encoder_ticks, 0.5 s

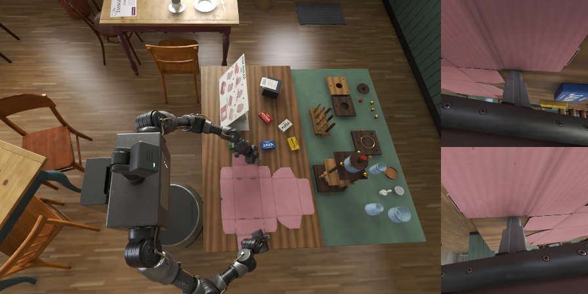R joints 38 34 -56 83 -31 -39 72, 638 -228 796, 59 19 -78, -30 95 0, 0. L joints 28 26 -33 81 -35 -45 53, 644 230 796, 60 -19 -78, 31 95 0, 0. Torso joints 803. Base. Camera 308 -255 2249, 6 38 -92, 100 -6 4
2476,2432,1416,2991,1691,1600,2862,0,2365,2342,1675,2968,1645,1540,2648,0,803,0,0,2048

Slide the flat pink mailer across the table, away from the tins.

2348,2562,1399,3228,1761,1522,2894,0,2217,2397,1647,3211,1690,1434,2705,0,803,0,0,2048
